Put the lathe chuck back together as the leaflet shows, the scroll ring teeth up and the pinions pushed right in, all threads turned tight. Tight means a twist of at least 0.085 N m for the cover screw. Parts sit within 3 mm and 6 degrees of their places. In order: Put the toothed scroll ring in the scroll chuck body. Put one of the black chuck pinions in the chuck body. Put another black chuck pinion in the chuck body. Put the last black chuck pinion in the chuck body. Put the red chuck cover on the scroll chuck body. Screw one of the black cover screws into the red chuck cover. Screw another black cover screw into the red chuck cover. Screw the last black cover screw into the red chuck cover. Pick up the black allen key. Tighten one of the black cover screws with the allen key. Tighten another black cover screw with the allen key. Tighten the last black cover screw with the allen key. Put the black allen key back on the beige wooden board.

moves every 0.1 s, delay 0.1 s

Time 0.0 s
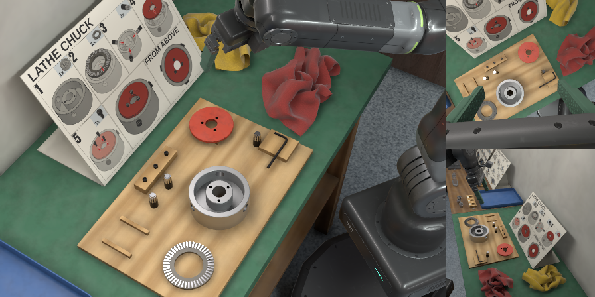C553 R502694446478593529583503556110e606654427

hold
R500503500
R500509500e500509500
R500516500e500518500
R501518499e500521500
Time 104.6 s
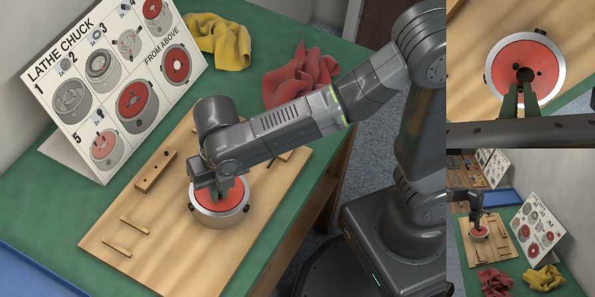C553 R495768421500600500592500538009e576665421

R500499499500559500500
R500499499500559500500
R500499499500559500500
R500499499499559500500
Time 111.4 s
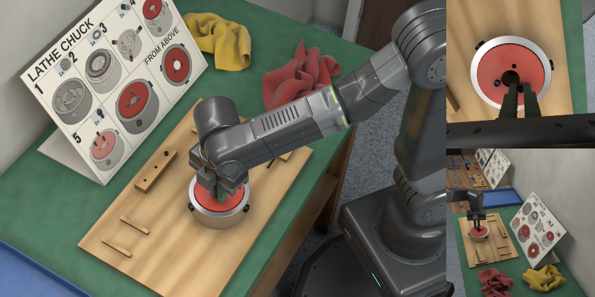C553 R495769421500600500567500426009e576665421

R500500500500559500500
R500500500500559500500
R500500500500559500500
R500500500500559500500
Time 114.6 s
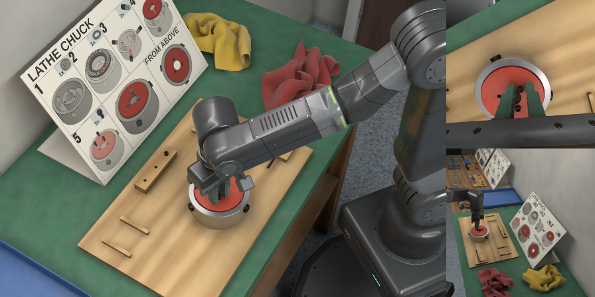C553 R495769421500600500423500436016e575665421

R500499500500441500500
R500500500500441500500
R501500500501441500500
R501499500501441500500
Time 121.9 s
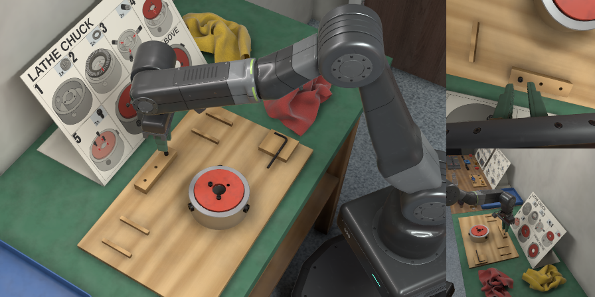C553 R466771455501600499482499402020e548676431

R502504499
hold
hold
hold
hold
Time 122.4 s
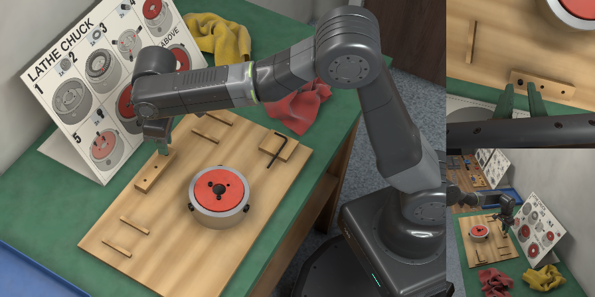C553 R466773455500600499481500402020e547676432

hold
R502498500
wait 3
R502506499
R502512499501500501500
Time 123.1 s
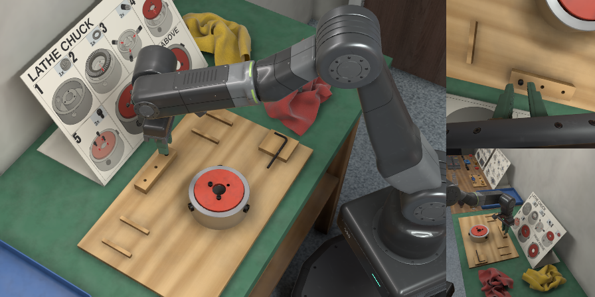C553 R466773455500600500481500402020e547676432

R501513499
R501510500
R501506500
hold
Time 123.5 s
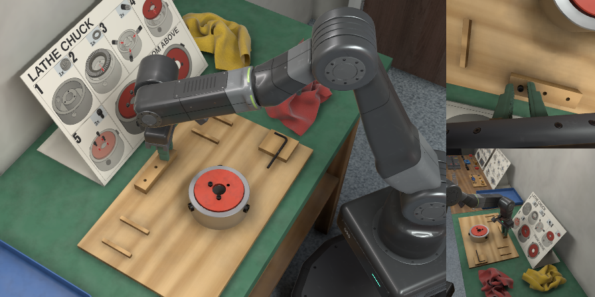C553 R466778455500600500481500402020e546677432

hold
R502499499500500500480
hold
R501499500
hold
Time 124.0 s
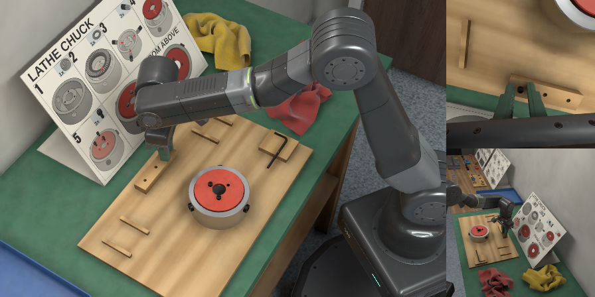C553 R466779455500600500481500402009e545677432

hold
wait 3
R501490499
R502480499500498500500
R504470497500492500500
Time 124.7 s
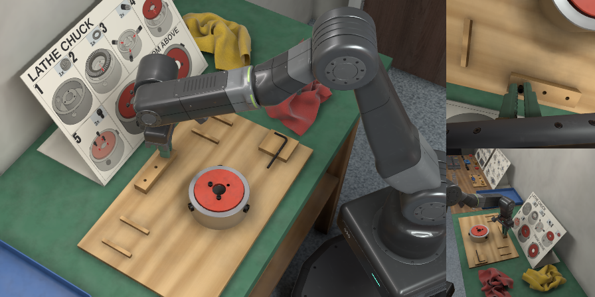C553 R466776455500600500481500402009e546677432

R508466495500483500500
R513474491500469500500
R517485487500457500500
R518494485500451500500
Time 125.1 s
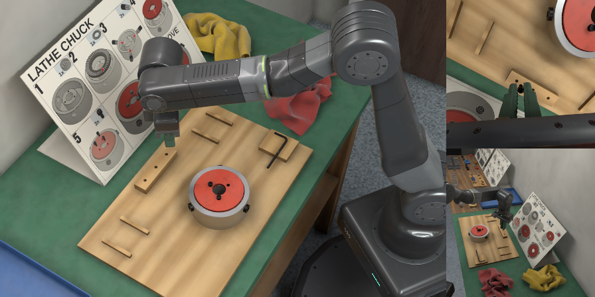C553 R469765453500600500508500400009e553673430

R519497485500450500500
R519498486500451500500
R519498485500451500500
R519499485500450500500
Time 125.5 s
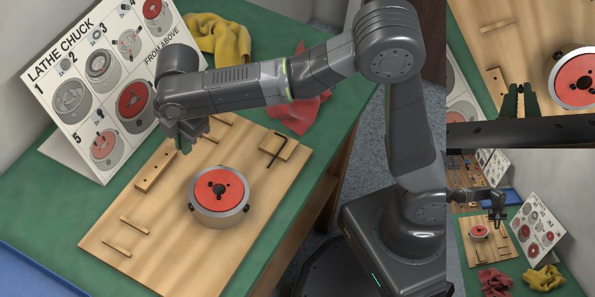C553 R478763446499600500579500439009e561669428

R519500486500450500500
R518500486500451500500
R518499486501451500500
R519499485500450500500
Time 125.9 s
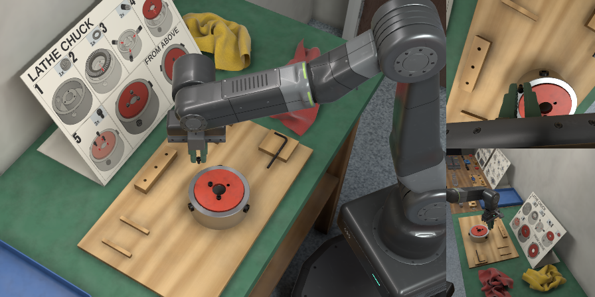C553 R485764440500600500600500509009e568667426

R519499485500450500500
R518499486500451500500
R518500486500451500500
R518500486500452500500
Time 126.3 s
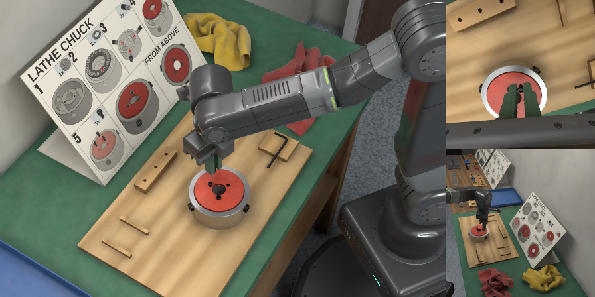C553 R493763434500600500567500575009e575665425

R517500487500455500500
R513502491500467500500
R508505494500480500500
R504504497499490500500
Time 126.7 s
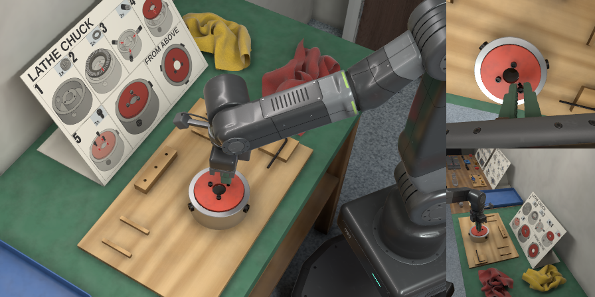C553 R499764429500600500515500599009e581663424

hold
hold
R500500500501500500500
hold
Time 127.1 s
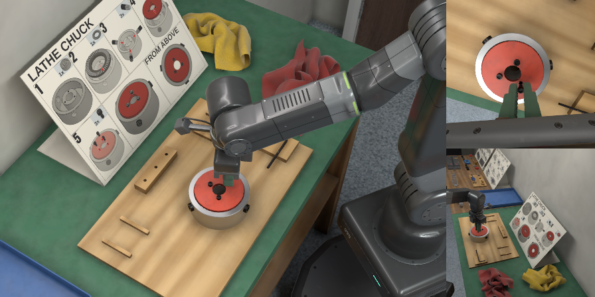C553 R500765428500600499510501600009e582663424

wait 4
R500500500
hold
hold
hold
R500500500
R499501501
hold
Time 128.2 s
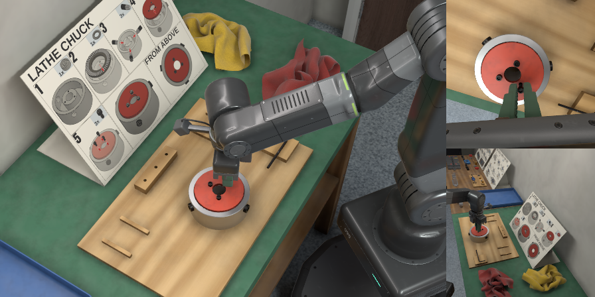C553 R499765428500600500509500600009e581663424

R500500500
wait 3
R501500499
R501501499
hold
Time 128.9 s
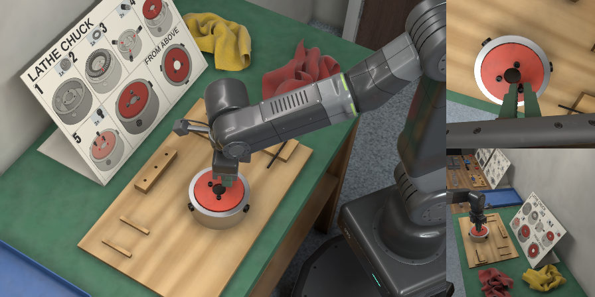C553 R499766428500600500509500600009e581663424

hold
R501500500
R501501500
hold
hold
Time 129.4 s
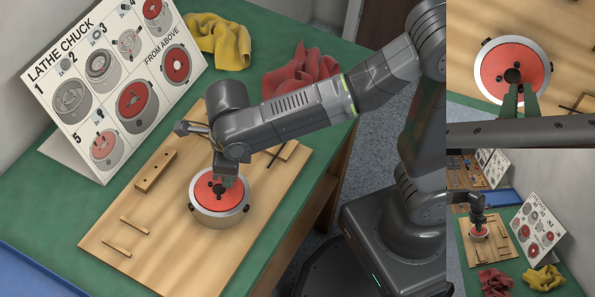C553 R499766428500600500509500600009e581664424

hold
R500501500
hold
R501501500
R501502500
R501503499
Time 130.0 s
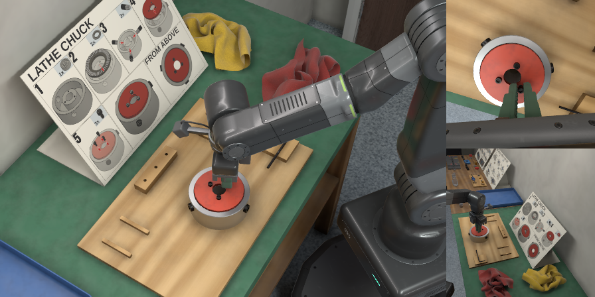C553 R499767428500600500509500600009e580664424

R501503499
R501502500
hold
hold
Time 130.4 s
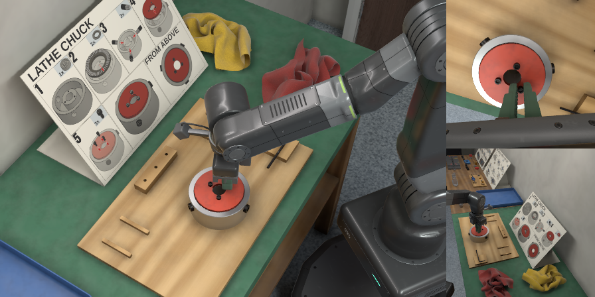C553 R499768428500600500509500600009e580664423

R501500500500524500500
R501500501499549500500
R501500501499559500500
R501500501500559500500
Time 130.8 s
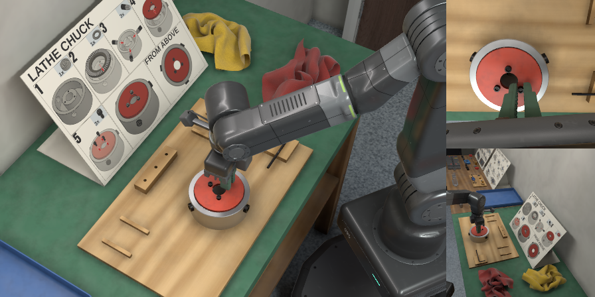C553 R499768428500600500544500590009e580664424

R501500501500559500500
R501500501500559499500
R501500501500559499500
R502500500500559500500
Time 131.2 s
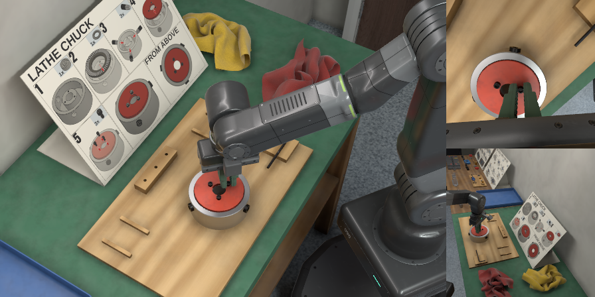C553 R499768429500600499599500512009e580664424

R502500500500559500500
R501500500500559499500
R501500500500560499500
R501500500500560500500
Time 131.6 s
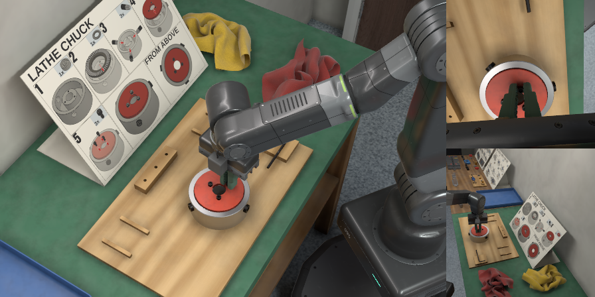C553 R500768429500600500571500430009e580664424

R501500500500559500500
R501500500500559500500
R501500500500559500500
R501500500500559500500
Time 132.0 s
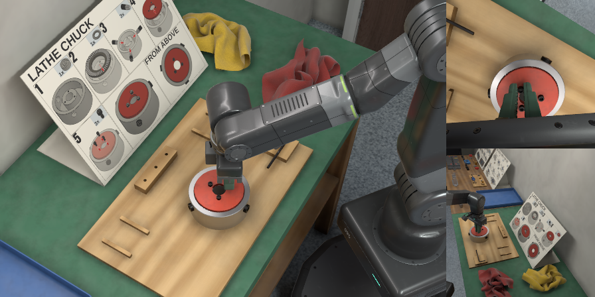C553 R500768428500600500501500400009e580664424

R501500500500559500500
R501500500500559500500
R500500500500559500500
R500500500499560500500
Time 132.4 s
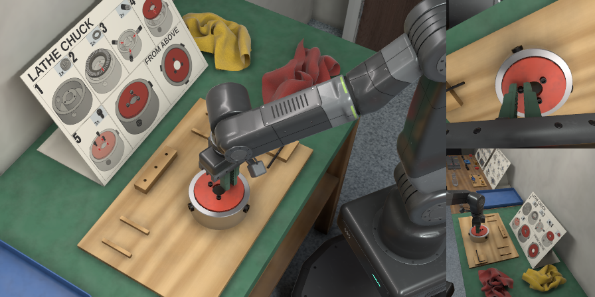C553 R500768428500600500423500436009e580664423

R500500500499560500500
R500500500500559500500
R500500501500559500500
R500500501500559500500
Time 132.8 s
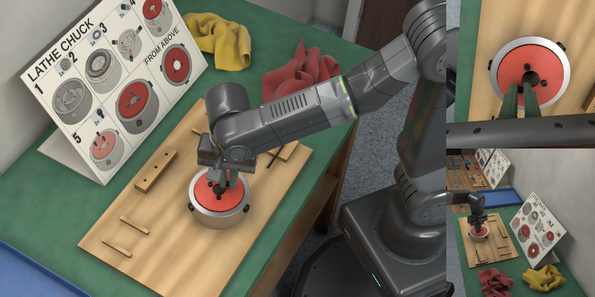C553 R499768428500600500405500531009e580664423

R500500501500559500500
R500500501500555500510
R501500501500535500507
hold
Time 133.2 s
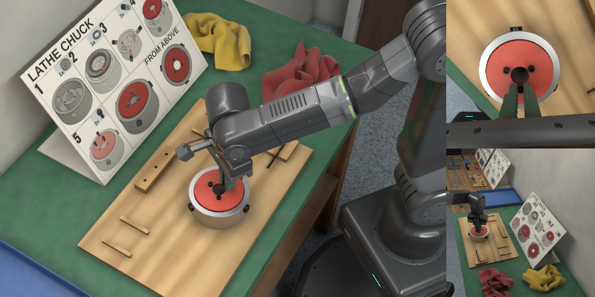C553 R499768428500600500458500591009e580664424

hold
hold
hold
R500500499500496500500
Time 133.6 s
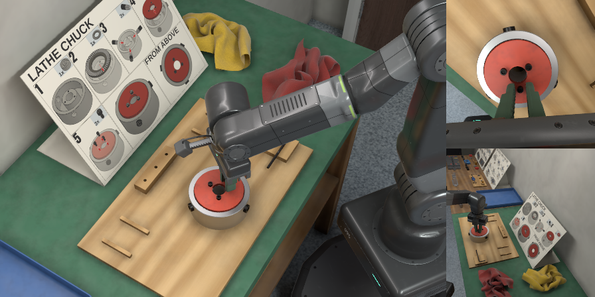C553 R499768428500600500462500592016e580664424

R501500500500475500500
R502500500500453500500
R502499500500443500500
R501499500500441500500
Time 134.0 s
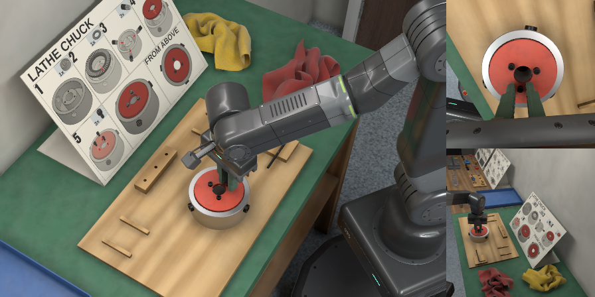C553 R500769428500600500424500565016e580664424

R500499500500441500500
R500500500500441500500
R501500500500441500500
R501500500500441500500
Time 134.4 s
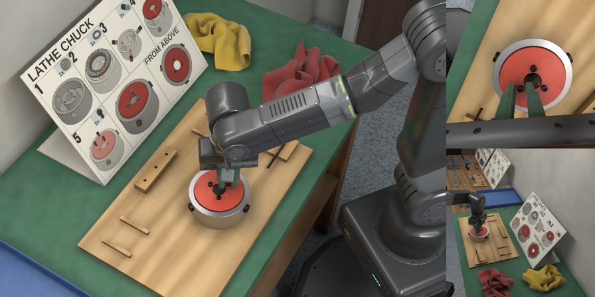C553 R500769428500600500402500482016e580664424

R501499500500441501500
R500499500500440501500
R501500500500440500500
R500500500500441500500
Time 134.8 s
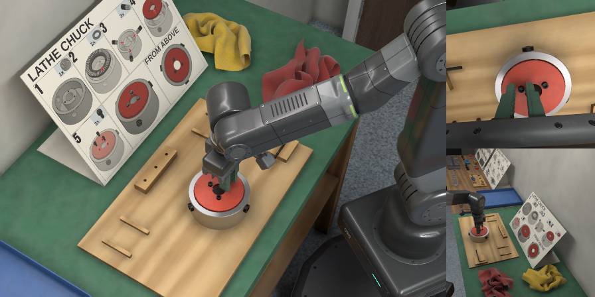C553 R500768428500600500443499418016e580664424

R500500500500441500500
R501499500501441500500
R501499500501441500500
R501500499500441500500
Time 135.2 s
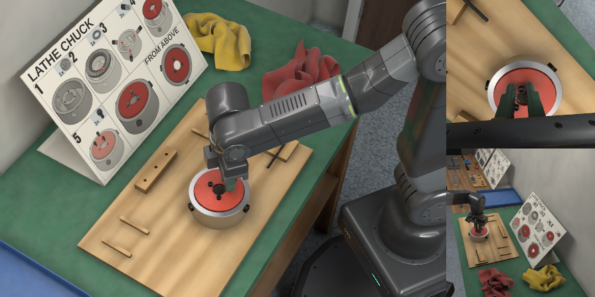C553 R500768429500600500528500404016e580664424

R501500499500441500500
R501500500500441500500
R500499500500441500500
R500499500500441500500
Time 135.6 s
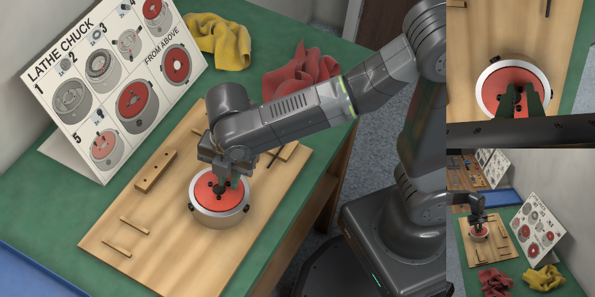C553 R500769428500600500596500472016e580664424

R501500500500440501500
R501500500500440501500
R501499500500441500500
R500499500500441500500
